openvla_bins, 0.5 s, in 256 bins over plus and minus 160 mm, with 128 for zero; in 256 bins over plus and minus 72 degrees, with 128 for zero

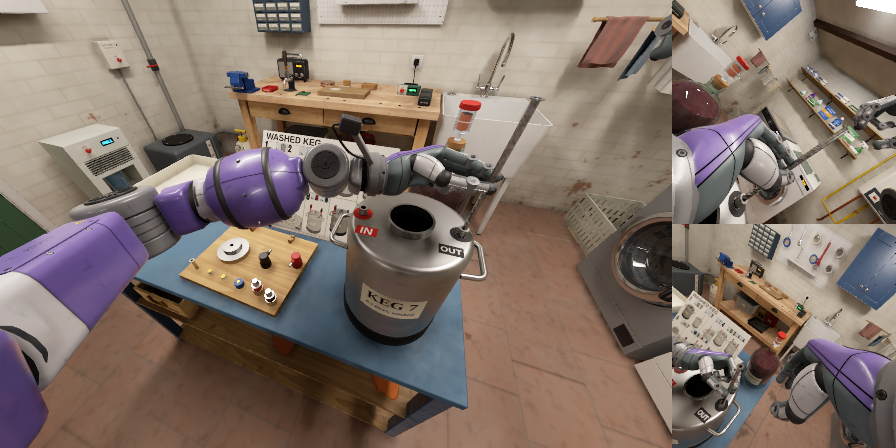R 280 -134 166, -7 69 72, 16 -70 69, 26, tips 15 26 124, 24 67 126, 6 68 125, -10 40 67. L 203 -55 303, 76 46 -46, -65 52 -56, 4, tips 15 -36 124, 24 -55 125, 6 -55 126, -11 -43 57. Base. Head 18 43. Camera 522, 0 -74 -68

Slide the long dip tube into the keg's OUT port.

76 128 170 122 132 123 70 128 128 128 128 128 128 128 128 128 128 128 128 128 128 128 128 128 128 0 128 128 128 128 128 128 128 128 128 128 128 128 128 128 128 128 128
